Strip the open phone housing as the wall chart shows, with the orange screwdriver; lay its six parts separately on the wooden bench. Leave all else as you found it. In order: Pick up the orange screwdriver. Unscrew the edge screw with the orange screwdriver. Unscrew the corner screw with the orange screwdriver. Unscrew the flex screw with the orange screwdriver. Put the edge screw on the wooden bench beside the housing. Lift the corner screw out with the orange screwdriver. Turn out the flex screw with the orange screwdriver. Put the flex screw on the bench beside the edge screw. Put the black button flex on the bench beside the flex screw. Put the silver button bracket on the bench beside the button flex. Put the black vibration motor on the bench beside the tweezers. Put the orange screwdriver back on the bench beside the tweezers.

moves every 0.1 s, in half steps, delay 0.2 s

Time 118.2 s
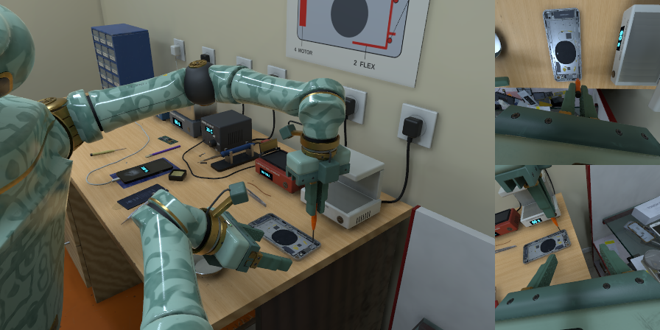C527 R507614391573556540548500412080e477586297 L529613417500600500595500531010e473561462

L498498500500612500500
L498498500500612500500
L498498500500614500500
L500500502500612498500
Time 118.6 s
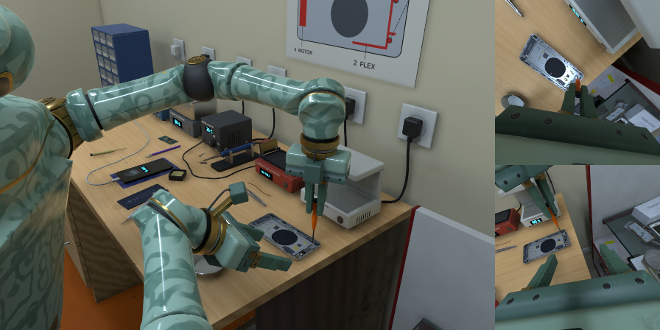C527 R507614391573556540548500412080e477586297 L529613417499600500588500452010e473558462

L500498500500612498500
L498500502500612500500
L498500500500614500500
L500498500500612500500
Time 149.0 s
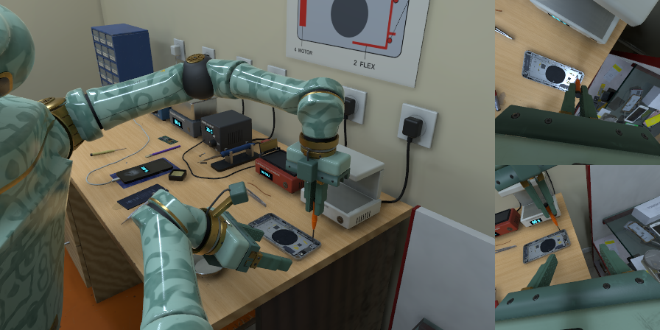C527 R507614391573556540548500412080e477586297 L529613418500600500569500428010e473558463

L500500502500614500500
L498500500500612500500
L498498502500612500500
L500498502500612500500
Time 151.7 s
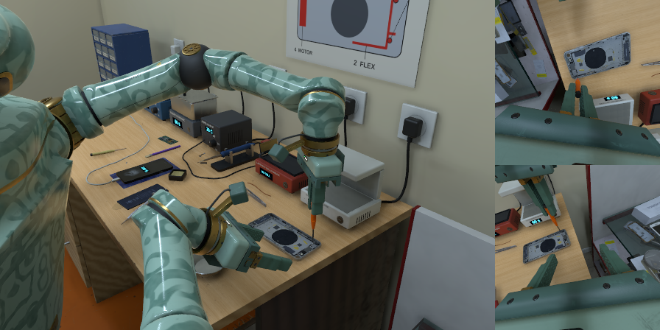C527 R507614391573556540548500412080e477586297 L529613418500600500481500598010e472552461

L498504500500400500500
L498504500500388500500
L498504500500388500500
L498506500500388500500
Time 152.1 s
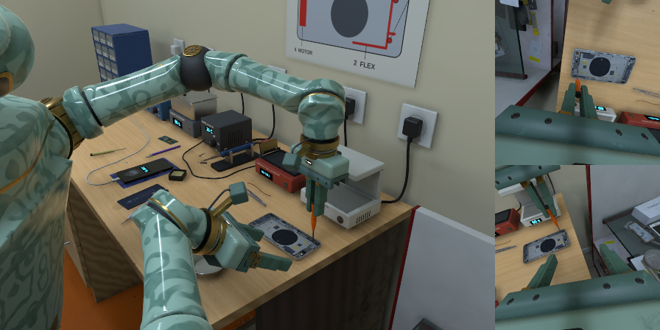C527 R507614391573556540548500412080e477586297 L529614418500600500435500576010e472553461

L498506500500386500500
L500506500500386500500
L500506500500388500500
L500506500500388500500
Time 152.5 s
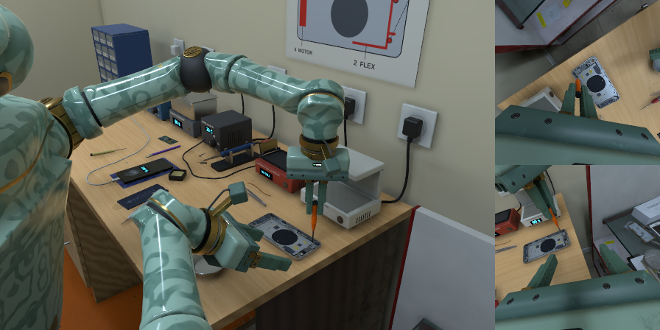C527 R507614391573556540548500412080e477586297 L529614418500600500400500504010e472554461

L500506500500386500500
L500506500500386500500
L500506500500386500500
L500506500500386500500
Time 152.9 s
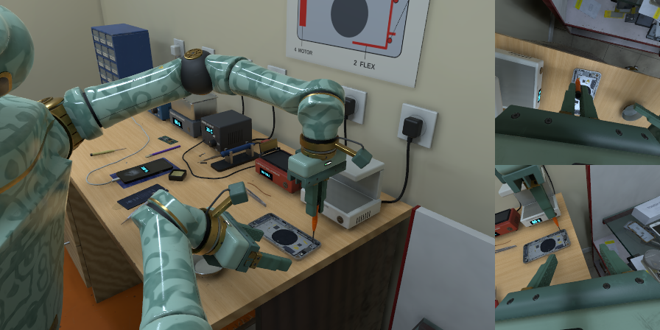C527 R507614391573556540548500412080e477586297 L529614418500600500428500430010e472555461

L500506502500388500500
L500506502500388500500
L500504502500386500500
L500504500500386500500
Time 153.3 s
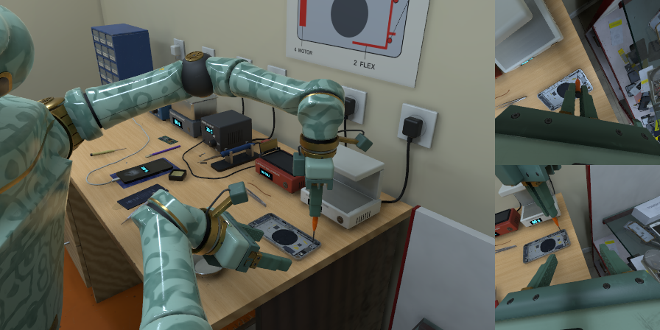C527 R507614391573556540548500412080e477586297 L529614418500600499502499400010e472556462

L500504500502388502500
L500504500500388502500
L500504502500386502500
L500504502500386500500
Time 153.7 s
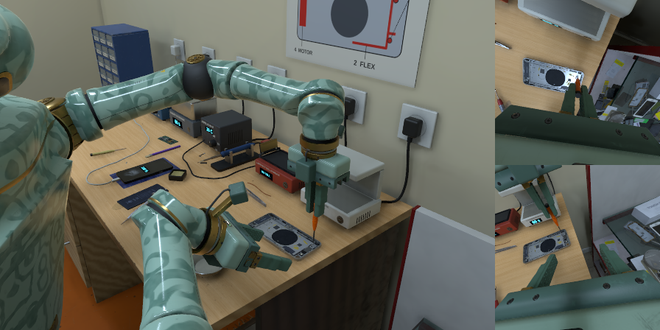C527 R507614391573556540548500412080e477586297 L529614417500600500574500433010e473558462

L500504502500386500500
L500504500500386502500
L500502500500386502500
L498502500500388502500
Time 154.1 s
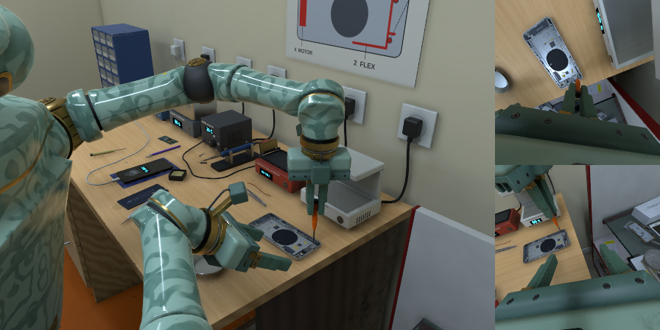C527 R507614391573556540548500412080e477586297 L530614418501600500600499508010e473560463

L498502500500396500500
L498502502500414500500
L500502500500442500500
L500502500500472500500
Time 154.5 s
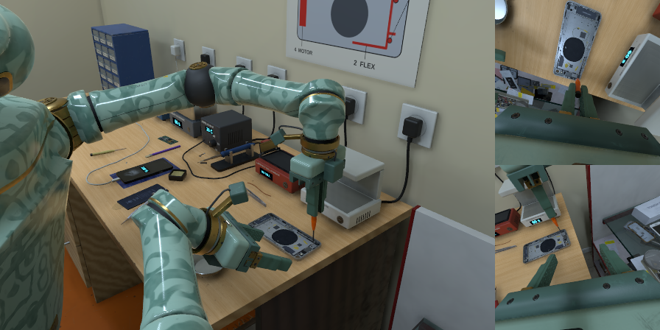C527 R507614391573556540548500412080e477586297 L530614418500600500566500575010e473562463

L500504500
hold
L500502500
hold
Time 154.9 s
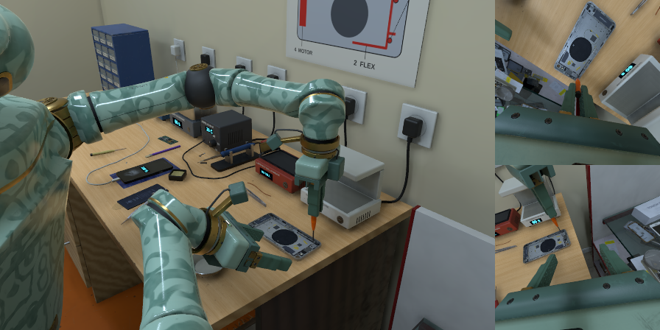C527 R507614391573556540548500412080e477586297 L530614418500600500550500587010e473563463

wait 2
L500496500
L500494500500508500500
L500494500500546500500
L498498498500588500500
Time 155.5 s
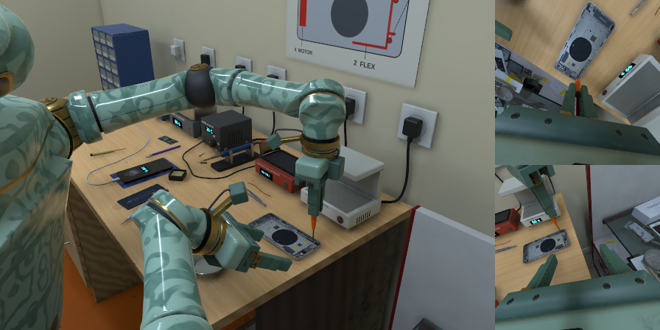C527 R507614391573556540548500412080e477586297 L530614418500600500550500586010e473563463

L498500498500608500500
L498500498500612500500
L500498500500614500500
L498498500500614500500
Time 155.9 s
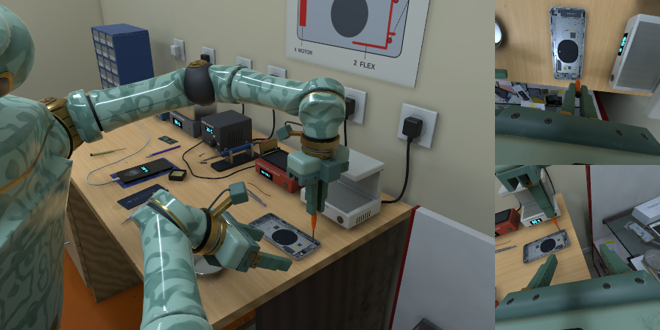C527 R507614391573556540548500412080e477586297 L530613418500600500591500541010e473561463

L498498500500614500500
L498498500500612500500
L500500500500612500500
L500500500500612500500
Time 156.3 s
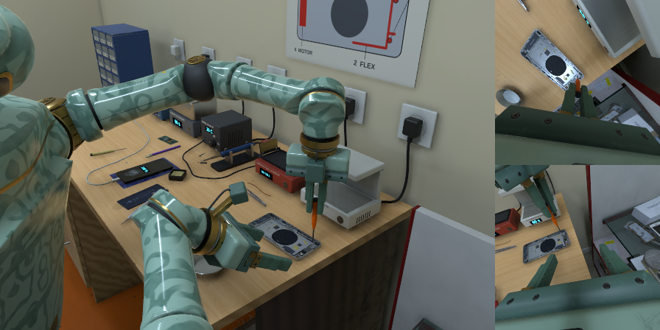C527 R507614391573556540548500412080e477586297 L529613418500600500592500461010e473558462

L498498502500612498500
L498498502500612498500
L498500502500614500500
L500500500500614502500
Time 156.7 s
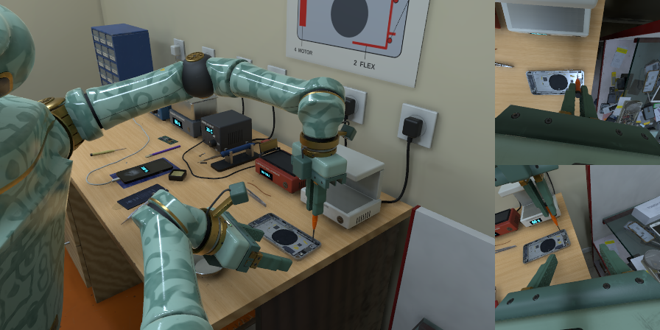C527 R507614391573556540548500412080e477586297 L529613418500600500535500406010e472557462

L500498500500612500500
L500498500500614500500
L498498500500612500500
L500500500500612500500
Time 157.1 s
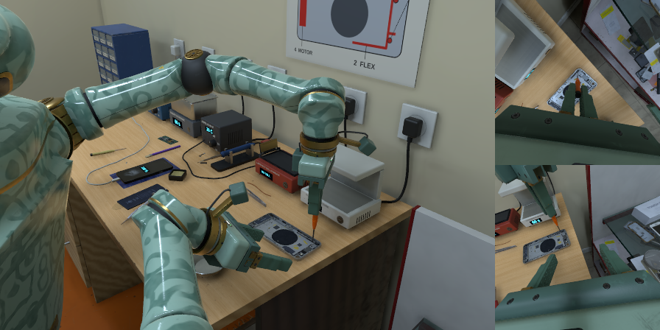C527 R507614391573556540548500412080e477586297 L529613418500600500455500410010e472555462

L500500502500612500500
L500498500500614500500
L500498500500612500500
L500500500500612500500
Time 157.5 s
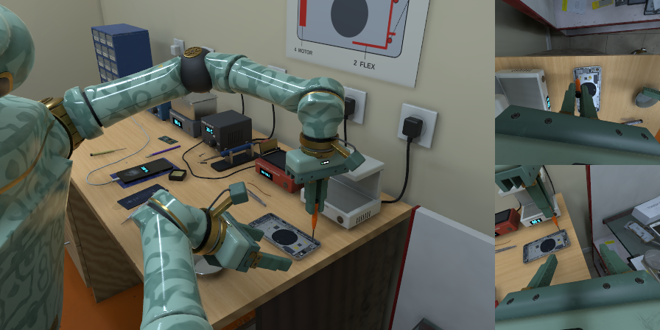C527 R507614391573556540548500412080e477586297 L529613418500600500404500471010e472554461

L500500500500612502500
L500500500500614502500
L500498500500614500500
L500500500500610500500
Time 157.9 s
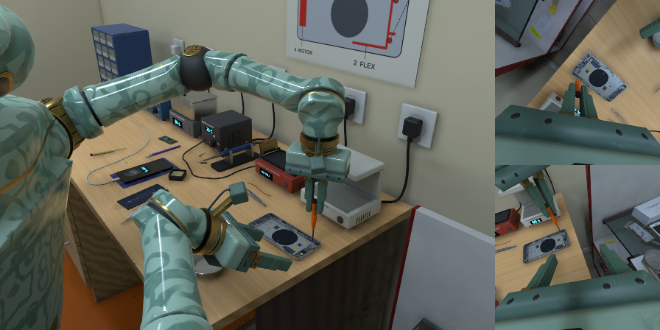C527 R507614391573556540548500412080e477586297 L529613418500600500414500550010e472553461

L500500500500596500500
L500498498500574500500
L500498500500542500500
hold
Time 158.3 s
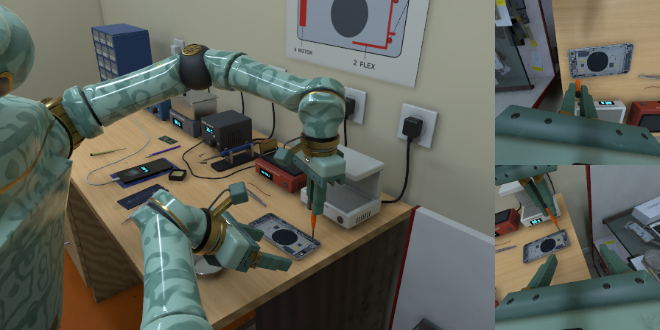C527 R507614391573556540548500412080e477586297 L530613418500600500469500595010e472552460

hold
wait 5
L498502498
L498504498500476500500
L500504500500432500500
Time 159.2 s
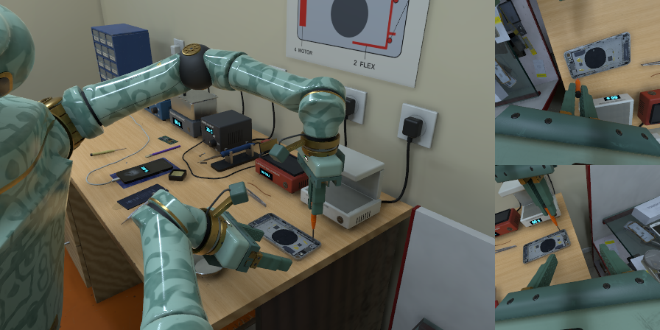C527 R507614391573556540548500412080e477586297 L530613418500600500481500598010e472552460

L500502502500400500500
L498502500500388500500
L498504500500388500500
L498506500500388500500
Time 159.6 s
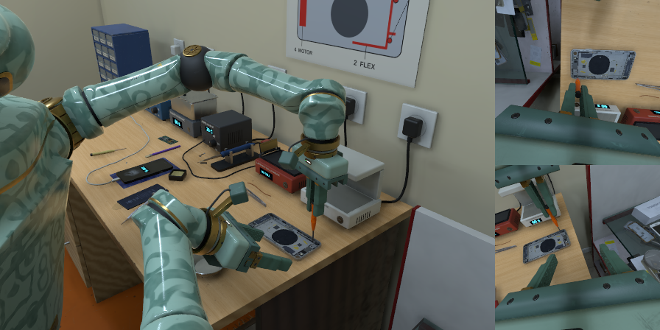C527 R507614391573556540548500412080e477586297 L530614418500600500443500582010e472553460

L498508500500386500500
L500508500500386500500
L500508500500386500500
L500506500500388500500
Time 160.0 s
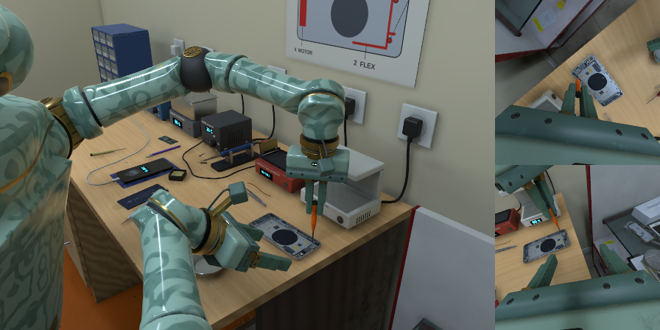C527 R507614391573556540548500412080e477586297 L529614418500600500401500515010e472554461

L500506500500386500500
L500506500500386500500
L500506500500386500500
L500506500500388500500
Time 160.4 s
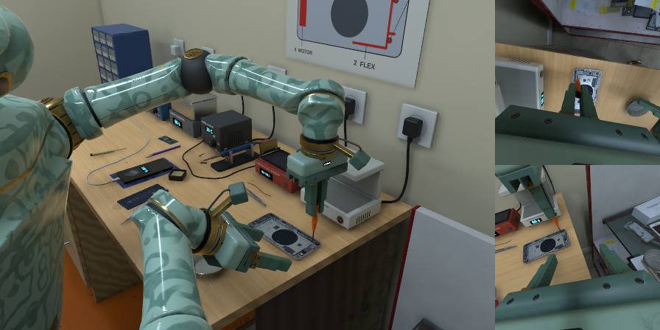C527 R507614391573556540548500412080e477586297 L529614418500600500422500438010e472555461

L500504500500386500500
L500504500500386500500
L500506500500388500500
L500504502500388500500
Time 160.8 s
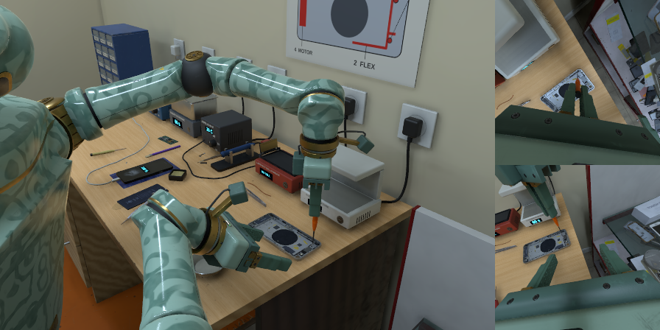C527 R507614391573556540548500412080e477586297 L529614418500600499492499400010e472556462

L500504502500386502500
L500504502500386502500
L500504500502388502500
L500504500502386502500
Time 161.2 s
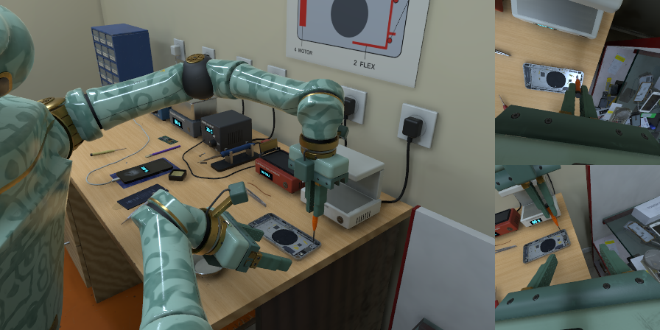C527 R507614391573556540548500412080e477586297 L529614418500600499567499426010e473558463

L500504500500386502500
L500502502500388500500
L498502502500386500500
L498502500500388500500
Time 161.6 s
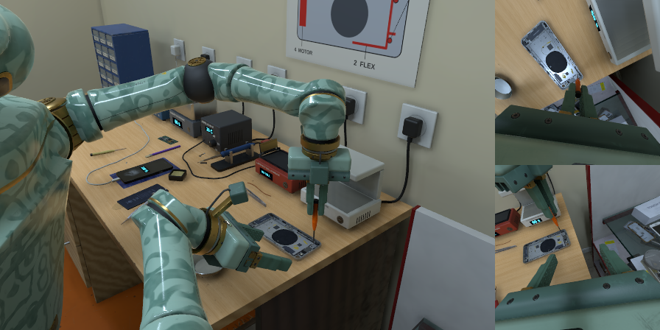C527 R507614391573556540548500412080e477586297 L530614418500600500600500498010e473560462

L500504500500396502500
L500502500500412502500
L500502500500442500500
L498502500500474500500
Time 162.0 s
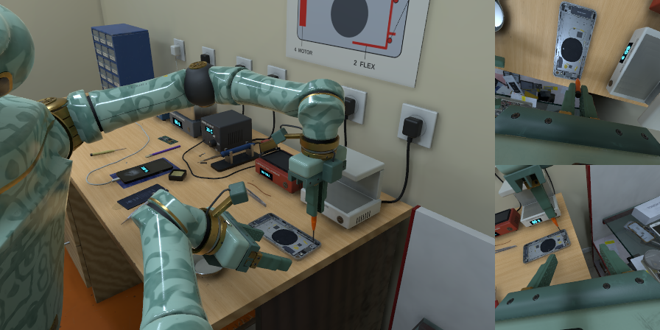C527 R507614391573556540548500412080e477586297 L530614418500600500571500571010e473562463

hold
hold
L500502500500500500500
hold
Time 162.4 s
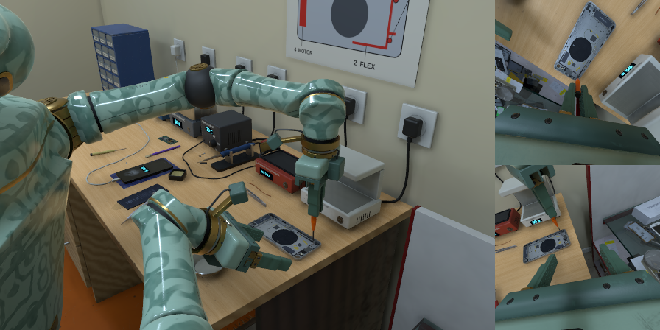C527 R507614391573556540548500412080e477586297 L530614418500600500550500587010e473563463

hold
hold
L500492500
L498484500
L492466499
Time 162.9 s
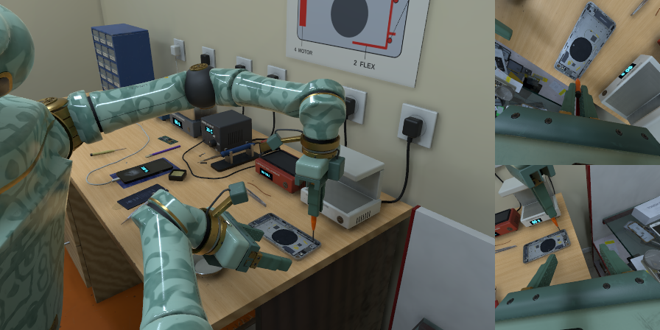C527 R507614391573556540548500412080e477586297 L530614418500600500549500587010e473563463

L486452499
L484442497
L484444497
L486452497
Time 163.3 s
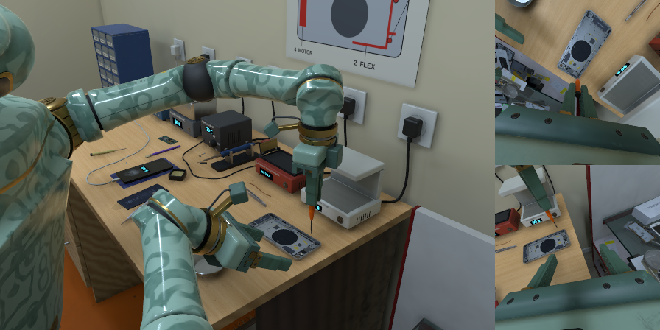C527 R507614391573556540548500412080e477586297 L528606418500600500550500587010e473559463

L488466499
L492482500
hold
hold
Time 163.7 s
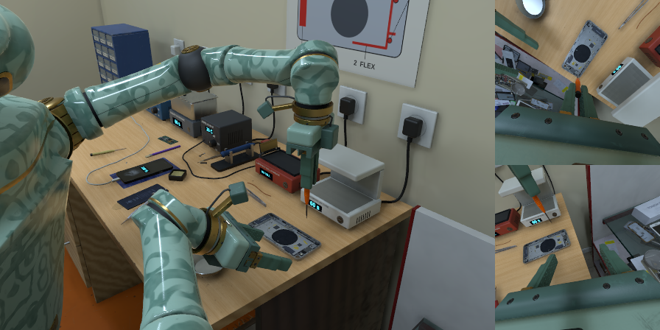C527 R507614391573556540548500412080e477586297 L525598417500600500550500587010e471553463

hold
B500500505
B502501518
B504501535
B505502551
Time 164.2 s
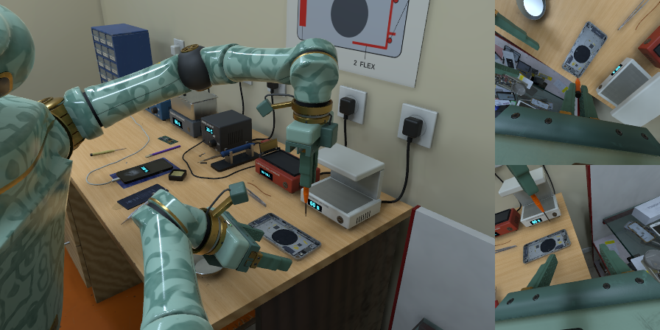C527 R507614391573556540548500412080e477586298 L525597418500600500550500587010e471553464

B506502561
B507502563
B506502558
B504502546
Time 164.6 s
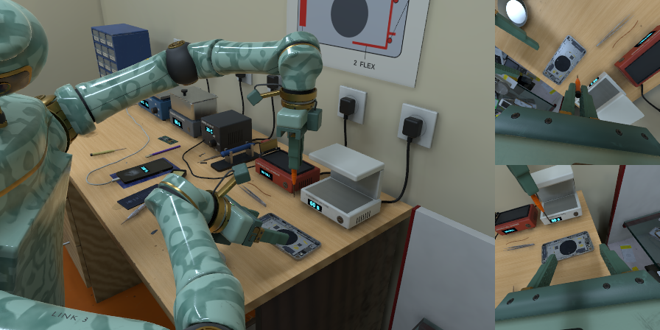C527 R506614411567556549559500420080e489586314 L520597439500600500538500593010e460553478

B503501529
hold
hold
hold
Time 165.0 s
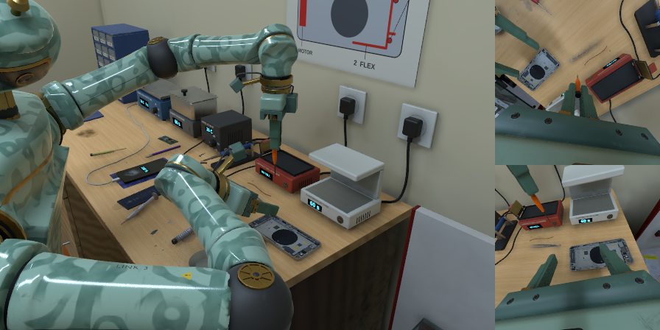C527 R502614430560556558570500428080e498586331 L512597461500600499525500597010e447553490

hold
hold
hold
hold
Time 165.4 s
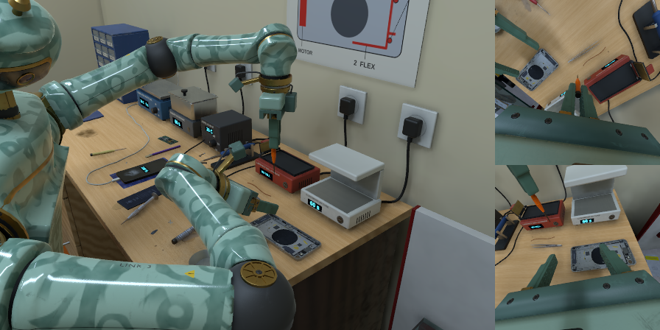C527 R502614430559556558570500429080e498586332 L512597461500600500524500597010e447553490

hold
R509508491488490505489
R521516481477480509475
R528520472467472512500
R534522468461468514485
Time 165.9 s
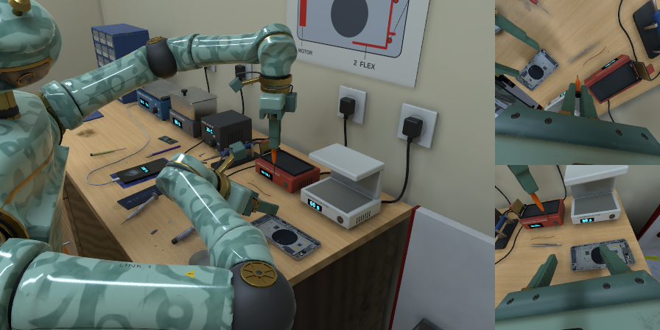C527 R503615430557558558572499430080e498585331 L512597461500600500525500597010e447553490

R536524466459466515500
R534524464459466517485
R534524462459466517500
R536522462459464515485
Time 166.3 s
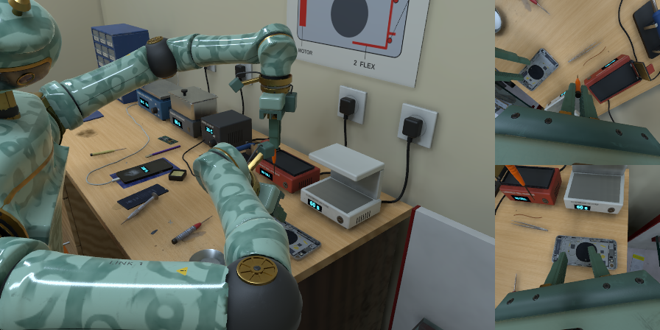C527 R510620424539577550585490449040e499577324 L512597461500600500525500597010e447553490

R536520462459464515500
R534520462459468515500
R522524473471476512500
R511528485484486507500
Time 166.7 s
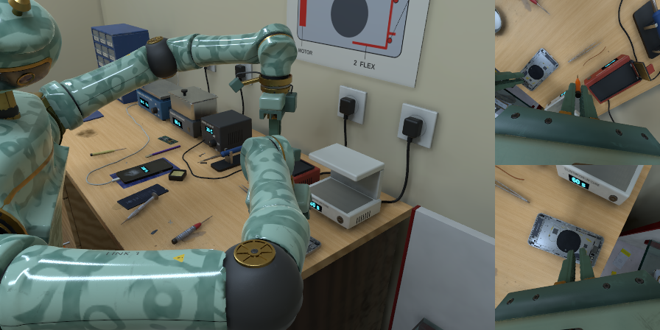C527 R517625416519593532596488475009e499573326 L512597460500600500525500597010e447553490

R503520492492494502500
R502506498498498500503
R500500500500500498503
hold
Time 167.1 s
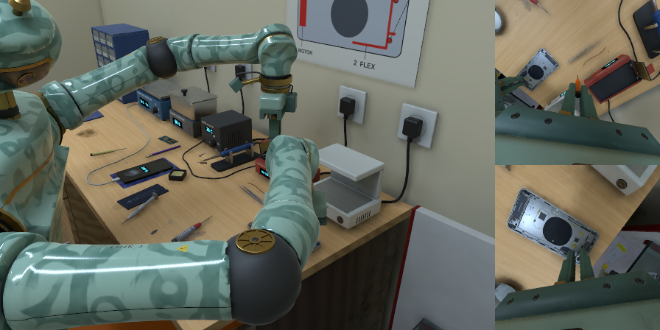C527 R521630412510597520599492489009e499574330 L512597460500600500525500597010e447553490

R500500500500500500496
hold
R498498500
hold
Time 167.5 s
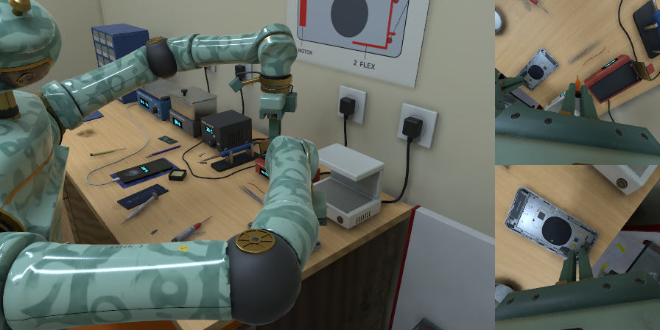C527 R521630412511597520599491489007e499574330 L512597461500600500525500597010e447553490

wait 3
R498502500
hold
R498504500
R498506500
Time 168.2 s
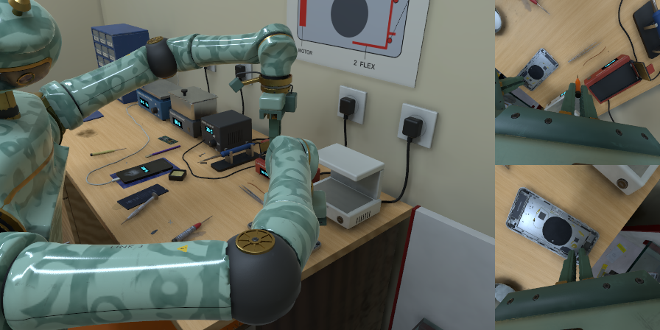C527 R520630412511597520599491489007e499574330 L512597461500600500525500597010e447553490

R498506500
R500506500
R500506500
R500506500
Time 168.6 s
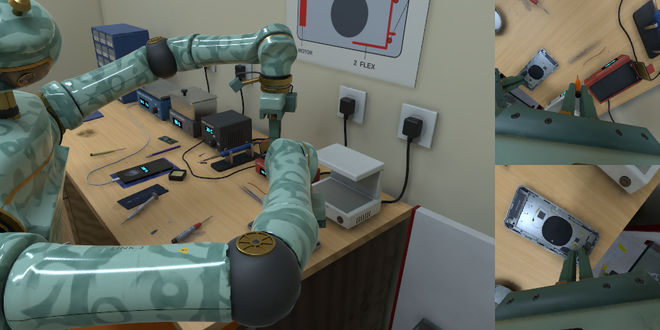C527 R520631412511597520599491489007e499575330 L512597461500600500525500597010e447553490

R498506500
R498506500
R500500500
hold
hold
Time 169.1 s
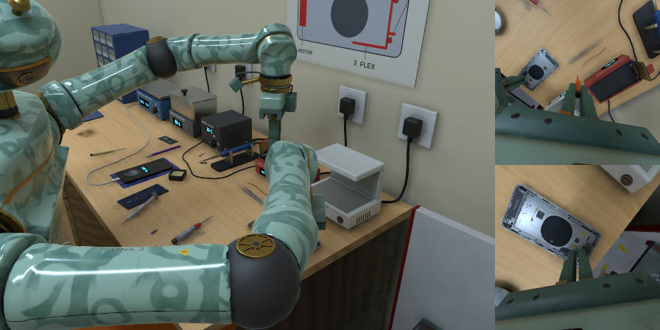C527 R520632412511597520599491489006e499576330 L512597460500600500525500597010e447553490

hold
hold
hold
R498500500
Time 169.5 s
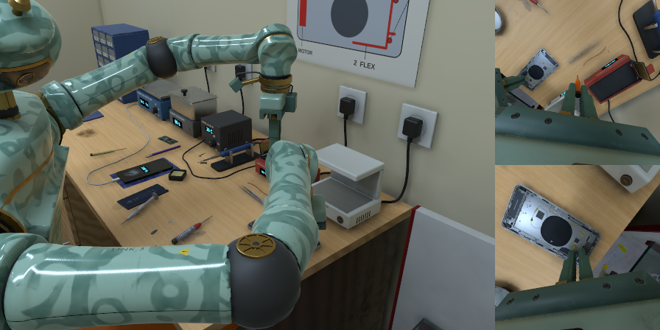C527 R521632412511597520599491489007e499576330 L512597460500600500525500597010e447553490

hold
hold
hold
R500500500500500500497
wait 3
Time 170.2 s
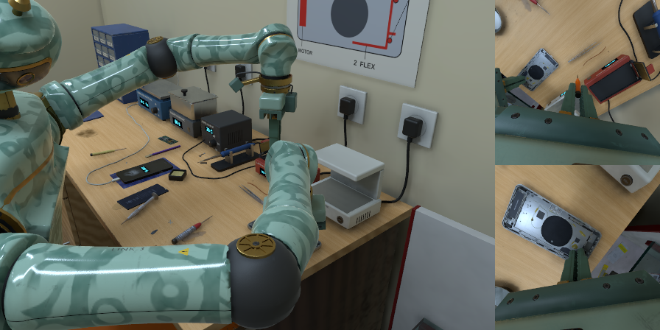C527 R520632412511597520599491489000e499576330 L512597461500600500525500597010e447553490

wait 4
R500494500
R500490500
R500486500
R498488500500500500516
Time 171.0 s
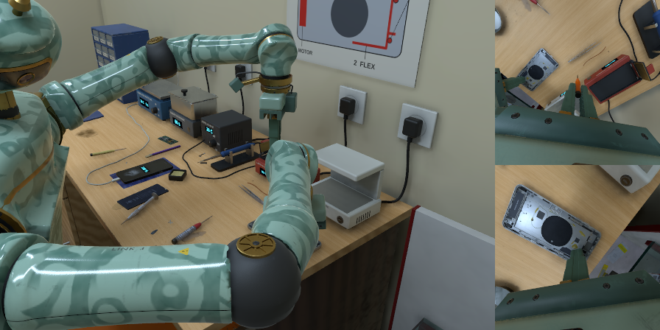C527 R520632412511597520599491489000e499575330 L512597461500600500525500597010e447553490

R498490500
hold
hold
hold
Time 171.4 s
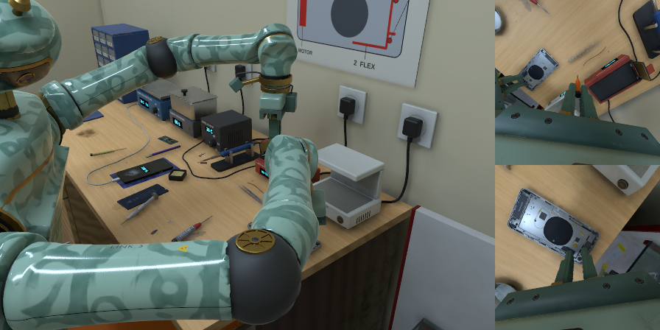C527 R520629412511597520599491489016e499574330 L512597461500600500525500597010e447553490

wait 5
R500500500500494502496
R500502500500486502493
R500502500500482504500
R500502500500482504500
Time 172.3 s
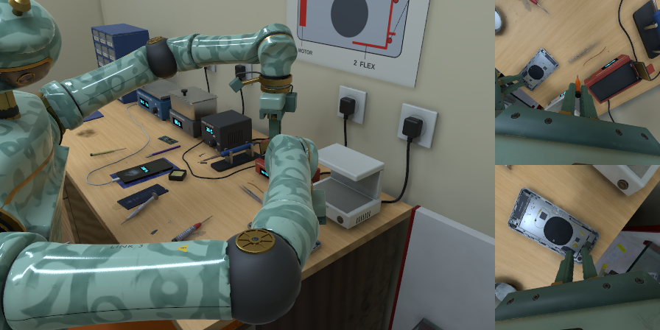C527 R520629412510597520599492491015e499574330 L512597461500600500525500597010e447553490

R500502500500482504500
R498502500500484504500
R500500500500490502500
R500500500500496500503
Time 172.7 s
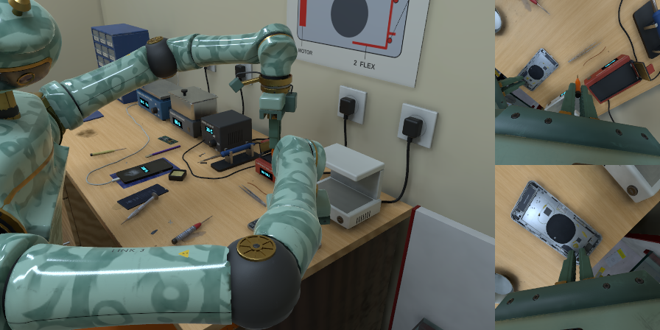C527 R520630412505598521600495504008e499576330 L512597461500600500525500597010e447553490

R500500500500500500503
R498498500500500500496
hold
hold
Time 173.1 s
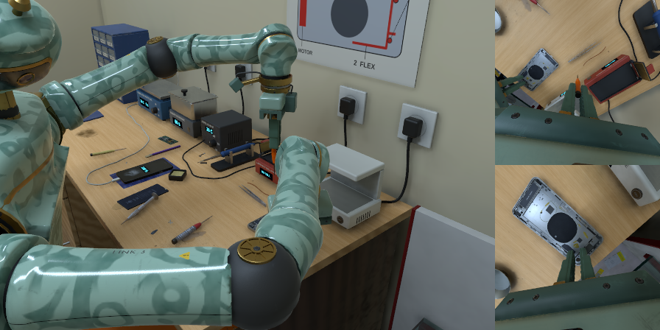C527 R521630412503598521600495508011e499577331 L512597461500600500525500597010e447553490

R500500500
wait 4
R500500500
R500502500
R500504500
R500506500
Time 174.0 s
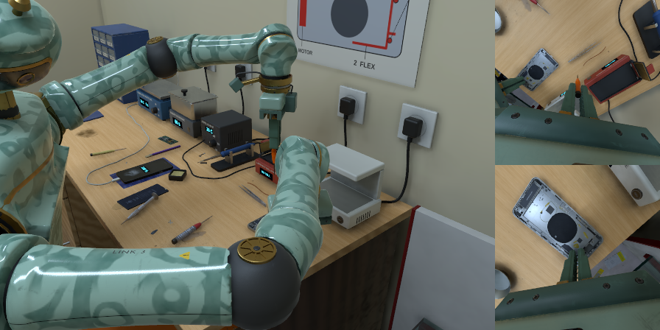C527 R520630412503598521600495508004e499577331 L512597461500600500525500597010e447553490

R500506500
R500504500
R500504498
R498506498
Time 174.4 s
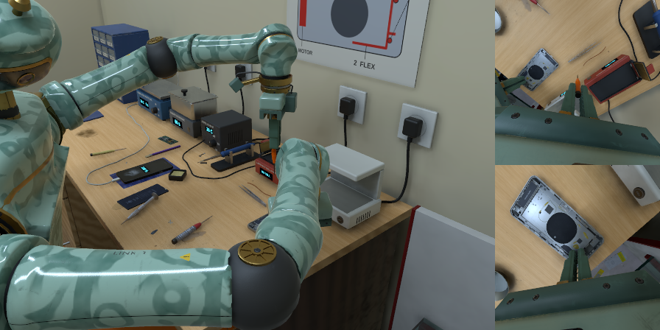C527 R521632412503598521600495508004e499578331 L512597461500600500525500597010e447553490

R498506500
R500500500
hold
hold
